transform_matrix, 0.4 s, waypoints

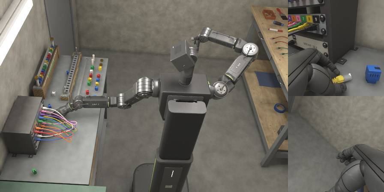R 545 -159 353, 0 0 -100, 100 0 0, 81, tips 13 -10 103, 18 89 104, 3 90 105, -11 90 102, -24 88 86. L 187 786 14, 33 58 -74, 77 -62 -14, 10, tips 13 -23 105, 13 -56 106, 5 -37 62, -8 -33 56, -18 -33 50. Base. Camera -1159 343 1588, 70 -7 -71, -2 -100 8
right matrix: 0.001 1.000 -0.002 0.545 1.000 -0.001 -0.001 -0.159 -0.001 -0.002 -1.000 0.353; gripper: 0.081; thumb: 0.013 -0.010 0.103; index: 0.018 0.089 0.104; middle: 0.003 0.090 0.105; ring: -0.011 0.090 0.102; little: -0.024 0.088 0.086
left matrix: 0.543 0.772 0.332 0.187 0.527 -0.620 0.581 0.786 0.654 -0.140 -0.744 0.014; gripper: 0.010; thumb: 0.013 -0.023 0.105; index: 0.013 -0.056 0.106; middle: 0.005 -0.037 0.062; ring: -0.008 -0.033 0.056; little: -0.018 -0.033 0.050
base: 0.000 0.000 0.000

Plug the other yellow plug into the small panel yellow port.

right matrix: 0.001 1.000 -0.002 0.545 1.000 -0.001 -0.002 -0.159 -0.002 -0.002 -1.000 0.353
left matrix: 0.543 0.771 0.332 0.188 0.527 -0.621 0.580 0.785 0.654 -0.140 -0.744 0.015; gripper: 0.000; thumb: 0.013 -0.031 0.105; index: 0.014 -0.045 0.106
